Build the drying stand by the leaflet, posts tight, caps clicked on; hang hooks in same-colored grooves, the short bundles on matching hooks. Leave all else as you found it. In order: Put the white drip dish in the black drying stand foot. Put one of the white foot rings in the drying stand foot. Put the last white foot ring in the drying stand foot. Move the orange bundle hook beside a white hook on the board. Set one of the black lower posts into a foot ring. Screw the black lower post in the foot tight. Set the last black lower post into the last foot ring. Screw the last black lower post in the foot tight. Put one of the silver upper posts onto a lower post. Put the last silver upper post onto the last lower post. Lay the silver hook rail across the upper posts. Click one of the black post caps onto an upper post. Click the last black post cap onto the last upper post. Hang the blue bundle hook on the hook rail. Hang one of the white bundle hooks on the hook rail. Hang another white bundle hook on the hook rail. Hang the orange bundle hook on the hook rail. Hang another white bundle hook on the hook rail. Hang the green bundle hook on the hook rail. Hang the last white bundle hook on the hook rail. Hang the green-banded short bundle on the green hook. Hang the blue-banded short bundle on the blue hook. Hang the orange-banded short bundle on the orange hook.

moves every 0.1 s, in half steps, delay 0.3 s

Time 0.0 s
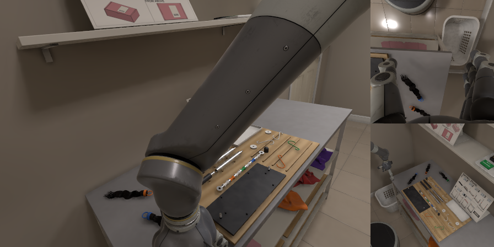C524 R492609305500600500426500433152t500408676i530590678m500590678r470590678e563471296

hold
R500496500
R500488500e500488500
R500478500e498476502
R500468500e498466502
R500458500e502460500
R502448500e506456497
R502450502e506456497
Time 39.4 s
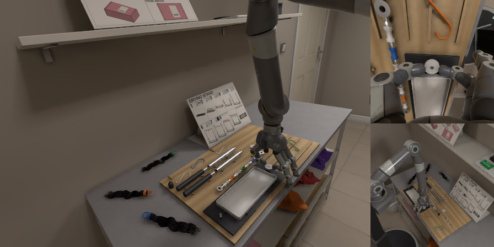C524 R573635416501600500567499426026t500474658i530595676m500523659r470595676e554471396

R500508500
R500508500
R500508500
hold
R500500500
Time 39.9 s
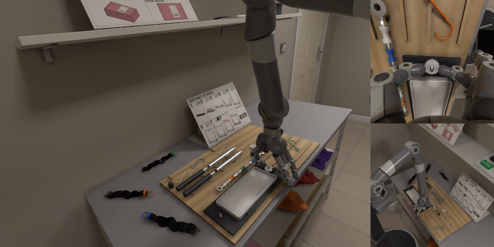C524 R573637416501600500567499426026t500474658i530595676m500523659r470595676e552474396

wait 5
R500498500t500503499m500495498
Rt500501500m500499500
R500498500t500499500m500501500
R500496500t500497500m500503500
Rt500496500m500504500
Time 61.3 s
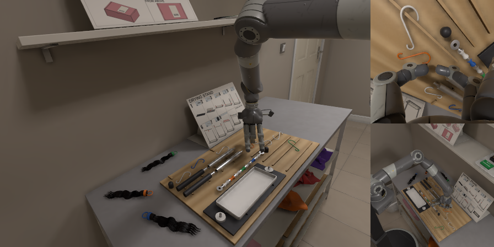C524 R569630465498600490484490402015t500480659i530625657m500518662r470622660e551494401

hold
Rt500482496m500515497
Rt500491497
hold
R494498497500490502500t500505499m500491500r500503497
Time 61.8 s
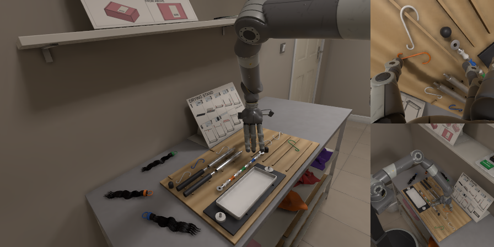C524 R569630465498600490484490402149t500414678i530625657m500587679r470622660e551494401

R485494490499474506500t500510499m500488500
R472490480499454510500t500510499m500490499
R461486473498436514500t500509499m500491499
R454482470498422516500t500507499m500490499
R448480465497414520500t500507500m500489500
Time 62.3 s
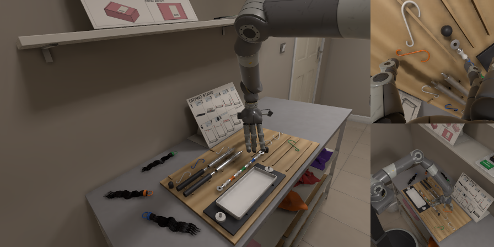C524 R566629464497599490499490401140t500417677i530625657m500580679r470621660e551491402

R444480464499412522500t500507500m500488500
R444480464503412525500t500507500m500488500
R442480464503412525500t500507500m500488500
R440478464505412527500t500507500m500488500
R434476465506412529500t500508499m500488500
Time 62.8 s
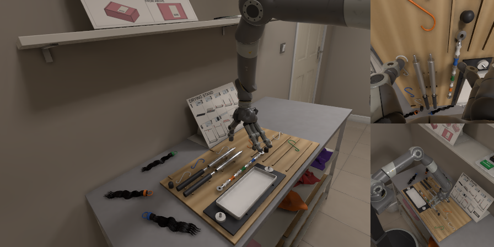C524 R550623453488598483577499437111t500428676i530625657m500563678r470621661e556479403

R432476467508414529500t500509499m500488500
R428476466510414530500t500509500m500488500
R424474466510414530500t500510500m500488500
R424478466512414532500t500510500m500488500
R426486464514416534500t500510500m500488500
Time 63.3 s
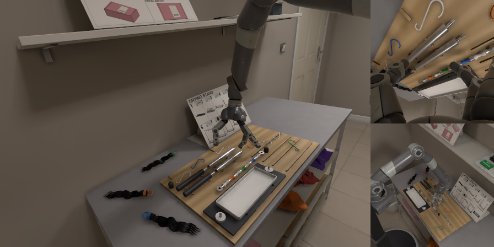C524 R534618445480596478597522509086t500438676i530625657m500547678r470621661e562470405

R432496463516416534500t500511500m500488500
R436506461517418537500t500512500m500489500
R441516458517418537500t500512500m500495500
R445524456519420537500t500512500m500496500
R447532455521420539500t500512500
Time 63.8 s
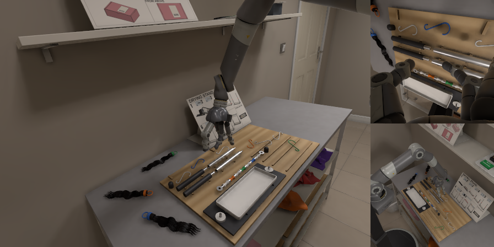C524 R512614433472591471540539583051t500453676i530625657m500528678r470621661e567471409

R449534455523422541500t500512500
R453534458523428539500t500501500m500498500
R461530463522438535500t500502499i500498502m500494498r500502498
R470522470516452528500t500504500i500500499m500499500r500504496
R479514479512468520500m500501500
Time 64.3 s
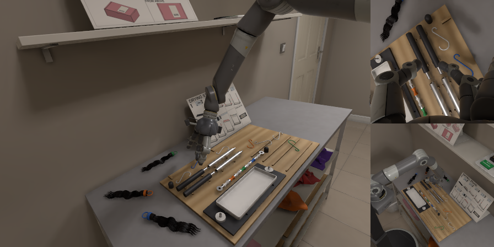C524 R498622422465587465464522591032t500468676i530625657m500524678r470621661e572483417

R489510489507482511500i500501499
R497504496t500501500m500501500
Rt500503499i500502498m500495499r500503498
Rt500501500i500503497m500498500r500505496
Rt500504499i500500499m500495499r500502498
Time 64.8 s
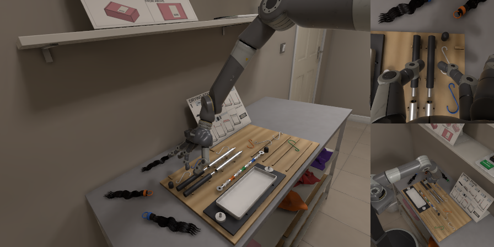C524 R491626416461584462432502574028t500472676i530621660m500523678r470620661e574489420

R500510500t500501501i500505496m500503501r500503497
R500528500m500504501
R502538498i500505496r500505496
R502538498500502500500i500504496
R502530500r500503497
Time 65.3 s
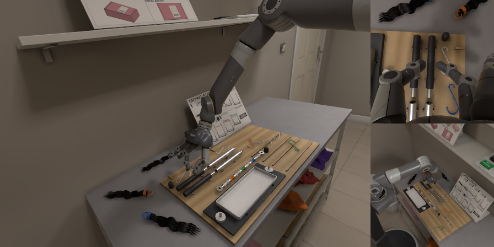C524 R491628416461584462433502574023t500474676i530620661m500520678r470621660e574492420

R502522500
R500512502i500501499
hold
Rt500500499
hold
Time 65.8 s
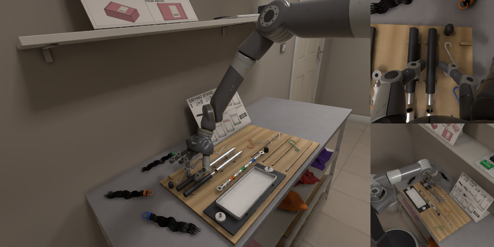C524 R492636416460584462434502575026t500474676i530625657m500523678r470625657e573498421

hold
Rt500509500m500495500
Rt500510500
Rt500501500
Rt500497500m500494500
Rt500502499m500499499
Rt500509498i500497503m500492497r500497503
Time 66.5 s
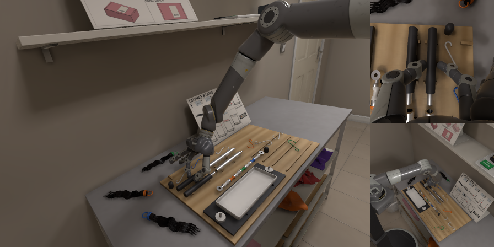C524 R492636416460584462433502575019t500478677i530625657m500520678r470625656e573498421

Rt500515495i500493506m500485493r500493506
Rt500518494i500493506m500479491
Rt500516494i500492506r500492506
Ri500492506r500492506
Ri500492506r500492506
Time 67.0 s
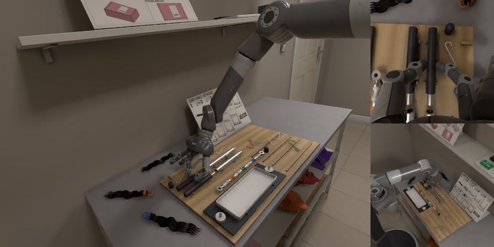C524 R492636416461584462433503575015t500478676i530619662m500517677r470619662e573498421

Ri500492505r500492505
Ri500492505r500492505
R500492500i500492505m500481492r500492505
R500472500i500492505r500492505
R504458499502500498500i500492505r500492505
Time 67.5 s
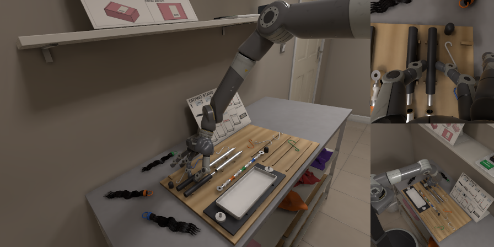C524 R492636416461584462433502575015t500478676i530607670m500516677r470612666e573498421

R510454499505500495500t500513495i500494503m500483493r500492505
R523456497509500489500t500512496m500486494r500492504
R541456495516498482500t500513495m500483493r500493504
R564454492526498473500t500515495i500498501m500481492e466394439
R586450489535498462500t500515494i500498501m500480491r500496502e451382409
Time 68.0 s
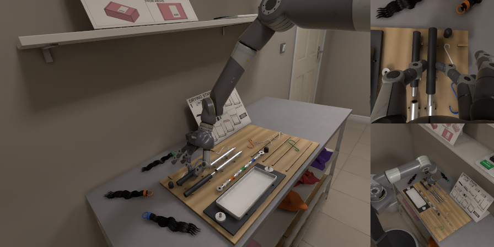C524 R496625416465588468434501575015t500479676i530597675m500517677r470600674e573485418

R596448490540498457500r500498501e439388383
R592450492540498457500r500499500e436410373
R586454493538498459500e437434369
R585456497538498459500i500499500r500499500e440454371
R587454501538498459500e449470380
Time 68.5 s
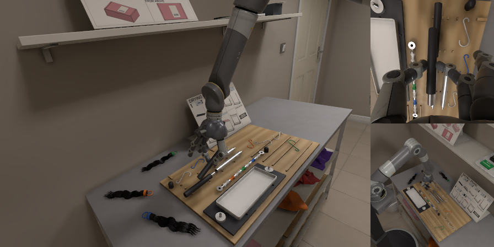C524 R520612414498600499433499574015t500479676i530596676m500517677r470595676e561457394

R588456504538498457500e454486389
R592462506540498453500e454506401
R596476505543498451500e444532402
R599498499544498453500e428568392
R596516492542496455500
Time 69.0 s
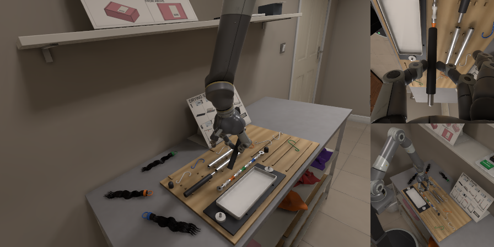C524 R546601415535588533432500573015t500479676i530595676m500517677r470595676e549449365

R586526489538498459500
R568530493530498468500
R539530497517498480500
R518524500507498491500
R506514501t500514495m500481492
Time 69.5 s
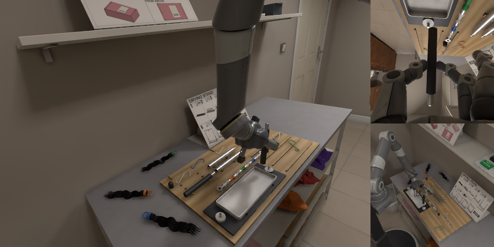C524 R568605414559559556431500572015t500479676i530595676m500517677r470595676e532472340

Rt500511496i500499500m500485494r500499500
Rt500513495m500483493
Rt500514495m500481492
Rt500515494i500501500m500479491r500501500
R502504500502502500500
R502508502
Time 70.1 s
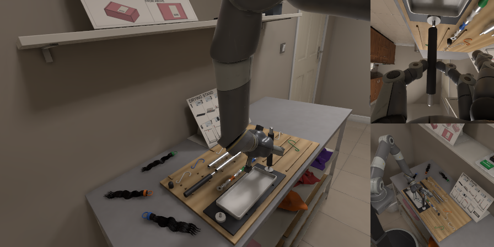C524 R570608414560554558430500572015t500479676i530594676m500517677r470593676e530478338

R502510502502502500500
R500510500
R500510500
R500510500
R500510500
R500508500
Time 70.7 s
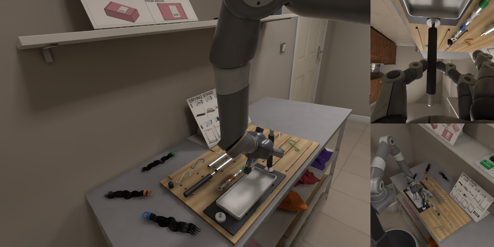C524 R570611414561554558432499573015t500479676i530595676m500517677r470595676e529481338

R500508500
R500508500
hold
R500500500
hold
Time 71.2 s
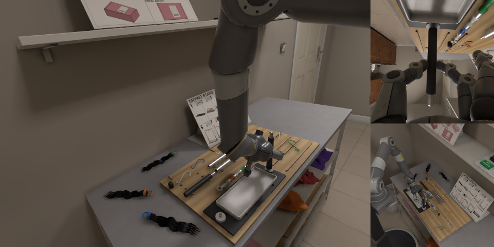C524 R570613414561554558432499573014t500480676i530595676m500517677r470595676e528484338

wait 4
R500498498t500510496m500485494
Rt500503499m500496499
R500498500t500499500m500501500
R500496500t500498500m500502500
R500496500t500497500m500503500
R502494500497500504500t500495500i500502499m500504500r500502499
R504490503484500516500t500495500i500515492m500505500r500515492
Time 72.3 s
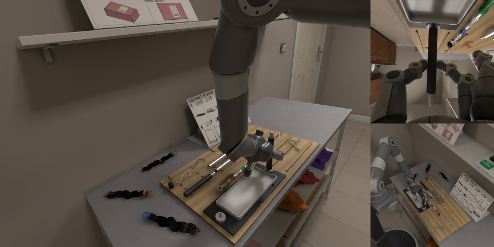C524 R570613414561554558431499573018t500478676i530595676m500520678r470595676e529483338

R505482505470500530500i500519489r500517491
R507474507460500541500i500519488r500520488e553378570
R509470507456500547500i500516489r500516489e573374586
R507474505463502539500i500512491r500511491e575398591
R505480505474502527500r500507494e568430582
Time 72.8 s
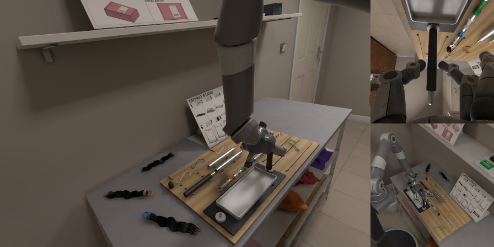C524 R571609414548575546431500573029t500473676i530612667m500525678r470611668e535465348

R501486504479500521500i500503497r500505496e568444580
R503488504479500521500e574450582
R505488505479502521500i500503497
R505488505482494518500i500504496
R503490504484480514500
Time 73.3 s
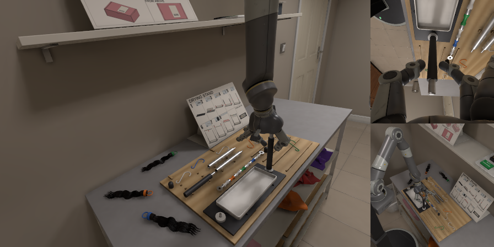C524 R572604415522595522431500573029t500472676i530621660m500525678r470624658e554445369

R502492502482472512500e575478560
R504492503482470512500i500505496e579482561
R503492504484470512500e587486562
R504492503484470512500i500503497e593490561
R504494503485456508500e589496556
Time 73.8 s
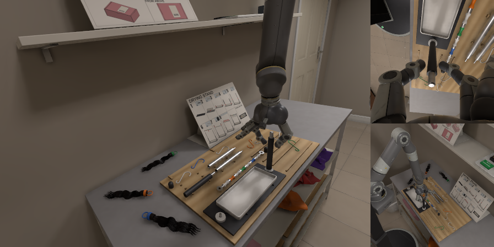C524 R572602416507599509417501556029t500472676i530623658m500525678r470625657e575437387

R502496502487426504500
R500498502492404503500
R500500500496396501500
R500500500498394500500
R500500500498394500500
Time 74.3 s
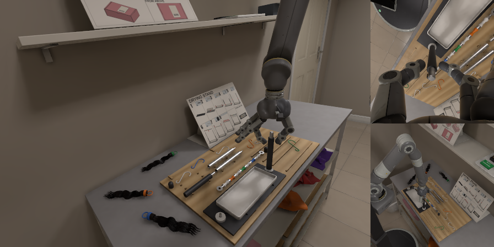C524 R573600416500600501400500492029t500472676i530625656m500525678r470625657e596436400

R500500500500394500500
R500500500500394500500
R500500498500394500500
R500500500500396500500
R500500500500400500500
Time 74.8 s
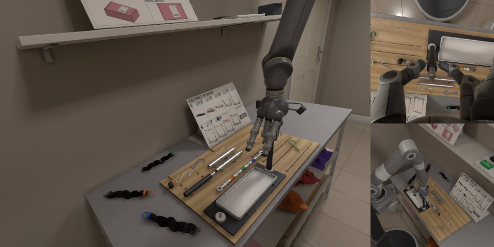C524 R573600416500600500456500410029t500472676i530625656m500525678r470625657e606439406

R500500502500404500500
R500500500500424500500
R498500500500464500500
R500500500500492500500
R500500500
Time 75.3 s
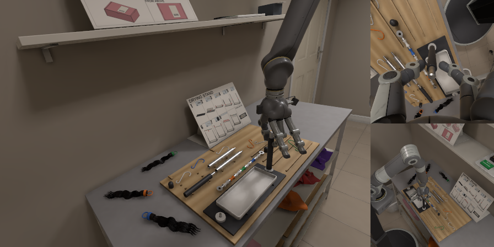C524 R573600416500600500538500407029t500472676i530625656m500525678r470625657e613441409

hold
Rt500505500m500496500
R502500502
Rt500505500m500496500
R502500500t500505500m500496500
R502500500500504500500t500505500m500496500
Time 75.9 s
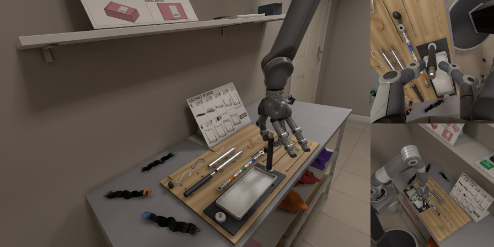C524 R573600416500600500539500408023t500476676i530625656m500522678r470625657e613441409

R500500500500514500500t500499500m500495500
R500500500500530500500t500503498i500498501m500495498r500499501
R500500500500550500500t500507497i500493506m500489496r500495504
R500500500500570500500t500513495i500493506m500483493r500493506e489496494
R498500500500586500500t500512496i500492506r500493506
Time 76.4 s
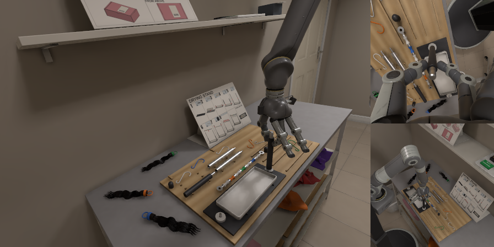C524 R573600416500600500522500402018t500478676i530624657m500519678r470624657e612441409

R498500500500598500500i500492506r500492506
R498498500500602500500i500492506r500492506
R500498500500602500500i500492505m500483493r500492506
R500500500500602500500i500492505r500492505
R500500500500602500500i500492505r500492505
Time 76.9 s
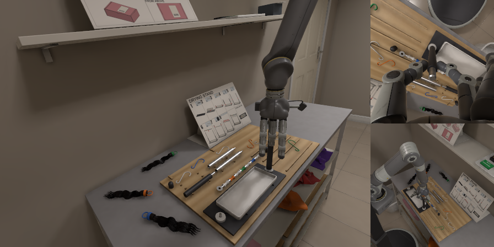C524 R573600416500600500438500422016t500479675i530612667m500519678r470613667e606439406

R500498502500602500500i500492505
R500498502500602500500i500492504r500494503
R500500502500602500500i500492504
R500500502500602500500i500494503r500495502
R500498502500602500500i500496502r500495502
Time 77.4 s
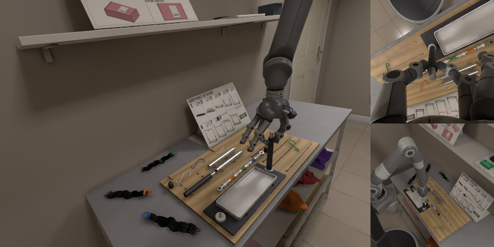C524 R573600416500600500400500510016t500479675i530600674m500519678r470602673e598437401

R502498502500602500500r500495502
R502500500500602498500
R502500500500602498500
R502500500500600500500
R502500500500600500500
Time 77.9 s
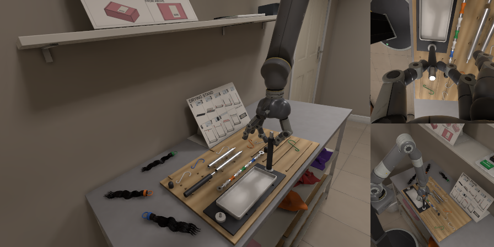C524 R573600416500600500445500584016t500479675i530595676m500519678r470596675e590436397

R504500501500602500500
R502500500500602500500
R502500498500602500500
R502500498500600500500
R502500498500600500500
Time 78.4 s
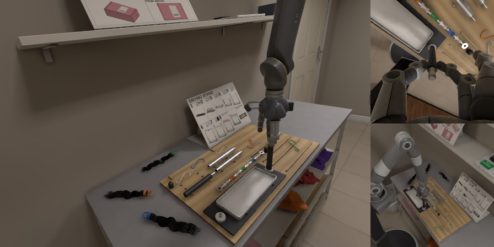C524 R573601416500600500550500587016t500479675i530595676m500519678r470596676e584436393

R502500498500602500500e482502485
R502500498500602500500
R502498498500600500500
R500500498500600500500
R500500498500602500500e467506477
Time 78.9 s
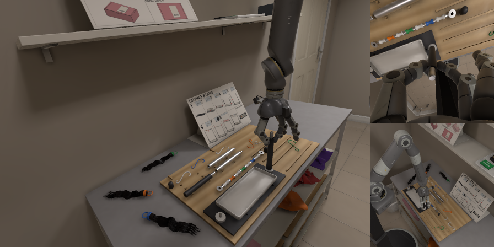C524 R573601417499600500600501506016t500479675i530595676m500519678r470596676e579437389

R500498498498602500500
R500500498498602500500e459510472
R500500498500600498500
R500500498500600498500e458514468
R498500498500602500500
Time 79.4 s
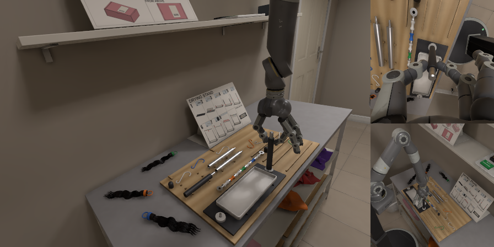C524 R573601416499600499559500419016t500479675i530595676m500519678r470596676e569439383

R500500500500582500500
R498498500500540498500
hold
hold
R500500500500500500500
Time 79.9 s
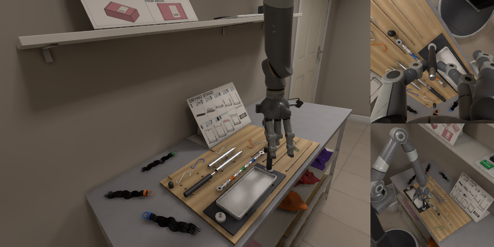C524 R573601416500600500495500400016t500479675i530595676m500519678r470596676e560443375

hold
hold
hold
R500500500500498500500t500510497m500485494
R498498500500494500500t500504499m500493498
R498498500500490502500t500499500m500501500
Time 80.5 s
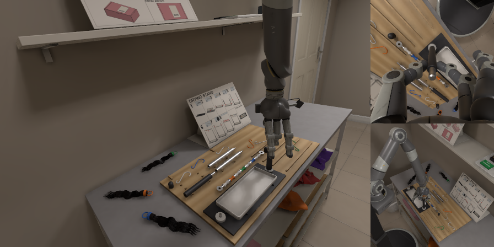C524 R573601416500600500495500400016t500479675i530595676m500519678r470596676e559443375

R500500500500486502500t500498500m500502500
R498500500500470500500t500497500m500503500
R498500500500450500500
R500500500500426500500t500498500
R502500500500406500500i500510495m500501500r500510495
